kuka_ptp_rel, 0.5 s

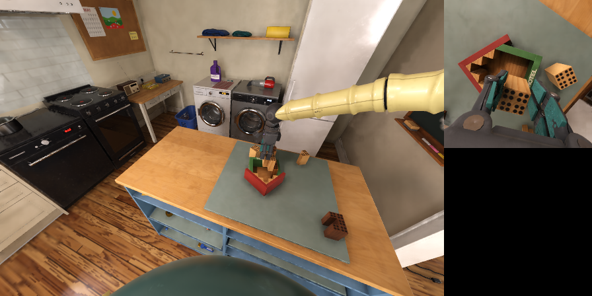R joints 121 22 48 98 118 61 -39, 758 -47 168, 0 1 -100, 99 12 0, 50. Torso joints 701. Base. Camera 132 22 699, 74 20 -65, 26 -97 0

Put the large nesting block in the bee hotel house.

PTP_REL {A1 -2.97, A2 -0.77, A3 -1.65, A4 -0.19, A5 -2.71, A6 -3.66, A7 1.17}
GRIP(40.4)
